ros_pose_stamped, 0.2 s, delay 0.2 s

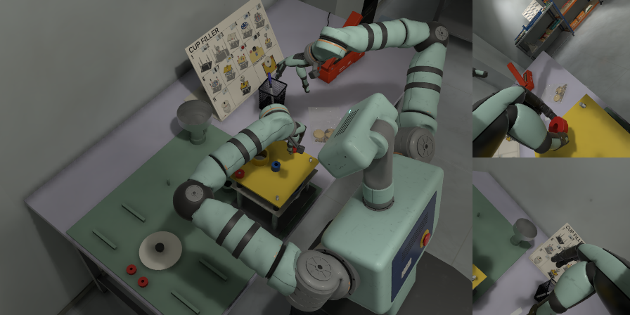R 475 -240 1096, 0 0 -100, 100 0 0, 81, tips 13 -10 103, 18 89 104, 3 90 105. L 377 -121 991, 0 0 -100, -4 100 0, 13, tips 13 -20 104, 13 -55 106, 6 -38 53. Base. Camera -29 643 1993, 40 -49 -78, -78 -62 -1
right_pose: {position: {x: 0.4749, y: -0.2400, z: 1.0956}, orientation: {x: -0.707, y: -0.707, z: 0.001, w: 0.001}}
right_gripper: {position: 0.0806}
right_thumb: {thumb_x: 0.0126, thumb_y: -0.0103, thumb_z: 0.1033}
right_index: {index_x: 0.0178, index_y: 0.0890, index_z: 0.1043}
right_middle: {middle_x: 0.0034, middle_y: 0.0896, middle_z: 0.1053}
left_pose: {position: {x: 0.3773, y: -0.1209, z: 0.9910}, orientation: {x: -0.022, y: 1.000, z: 0.001, w: 0.002}}
left_gripper: {position: 0.0132}
left_thumb: {thumb_x: 0.0130, thumb_y: -0.0205, thumb_z: 0.1045}
left_index: {index_x: 0.0129, index_y: -0.0550, index_z: 0.1058}
left_middle: {middle_x: 0.0056, middle_y: -0.0376, middle_z: 0.0529}
base: {forward: 0.0000, left: 0.0000, turn_left: 0.000}

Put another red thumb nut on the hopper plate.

left_pose: {position: {x: 0.3368, y: -0.1559, z: 0.9602}, orientation: {x: -0.002, y: 1.000, z: -0.002, w: 0.000}}
left_gripper: {position: 0.0000}
left_thumb: {thumb_x: 0.0139, thumb_y: -0.0309, thumb_z: 0.1023}
left_index: {index_x: 0.0139, index_y: -0.0445, index_z: 0.1032}
left_middle: {middle_x: 0.0057, middle_y: -0.0377, middle_z: 0.0529}
base: {forward: -0.0002, left: 0.0001, turn_left: 0.000}
